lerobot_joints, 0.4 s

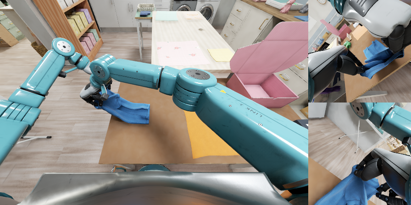R joints 84 -22 -85 53 86 -55 -19, 414 263 962, 1 0 -100, 1 100 0, 0, tips 15 40 122, 17 54 123, 7 45 63. L joints 60 38 -36 75 89 -94 -66, 525 250 963, 0 0 -100, 0 100 0, 0, tips 14 -41 125, 16 -55 126, 7 -45 63. Torso joints 319. Base. Head 0 54. Camera 137 0 1364, 58 0 -81, 0 -100 0
{"right_j1.pos": 84.1, "right_j2.pos": -21.9, "right_j3.pos": -85.0, "right_j4.pos": 53.1, "right_j5.pos": 85.8, "right_j6.pos": -55.2, "right_j7.pos": -18.9, "right_grip.pos": 0, "right_thumb_x.pos": 15.1, "right_thumb_y.pos": 39.7, "right_thumb_z.pos": 122.5, "right_index_x.pos": 16.5, "right_index_y.pos": 54.0, "right_index_z.pos": 123.4, "right_middle_x.pos": 6.9, "right_middle_y.pos": 44.9, "right_middle_z.pos": 62.8, "left_j1.pos": 60.3, "left_j2.pos": 38.3, "left_j3.pos": -36.0, "left_j4.pos": 74.9, "left_j5.pos": 89.3, "left_j6.pos": -93.8, "left_j7.pos": -65.7, "left_grip.pos": 0, "left_thumb_x.pos": 14.4, "left_thumb_y.pos": -40.7, "left_thumb_z.pos": 125.0, "left_index_x.pos": 16.2, "left_index_y.pos": -54.8, "left_index_z.pos": 126.1, "left_middle_x.pos": 6.5, "left_middle_y.pos": -45.3, "left_middle_z.pos": 62.6, "t1.pos": 318.9, "forward.pos": 0.0, "left.pos": 0.0, "turn_left.pos": 0.0, "pan.pos": -0.1, "tilt.pos": 54.4}

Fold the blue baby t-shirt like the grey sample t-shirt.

{"right_j1.pos": 88.7, "right_j2.pos": -21.1, "right_j3.pos": -86.0, "right_j4.pos": 54.7, "right_j5.pos": 90.3, "right_j6.pos": -55.8, "right_j7.pos": -17.3, "right_grip.pos": 0, "right_thumb_x.pos": 16.5, "right_thumb_y.pos": 52.6, "right_thumb_z.pos": 117.5, "right_index_x.pos": 18.1, "right_index_y.pos": 42.1, "right_index_z.pos": 118.4, "right_middle_x.pos": 6.9, "right_middle_y.pos": 44.9, "right_middle_z.pos": 62.8, "left_j1.pos": 62.7, "left_j2.pos": 38.6, "left_j3.pos": -35.4, "left_j4.pos": 76.3, "left_j5.pos": 90.2, "left_j6.pos": -96.1, "left_j7.pos": -63.0, "left_grip.pos": 0, "left_thumb_x.pos": 16.6, "left_thumb_y.pos": -61.4, "left_thumb_z.pos": 116.5, "left_index_x.pos": 19.8, "left_index_y.pos": -34.9, "left_index_z.pos": 117.4, "left_middle_x.pos": 6.5, "left_middle_y.pos": -45.3, "left_middle_z.pos": 62.4, "t1.pos": 318.6, "forward.pos": -0.1, "left.pos": -0.1, "turn_left.pos": 0.0, "pan.pos": -0.1, "tilt.pos": 54.4}
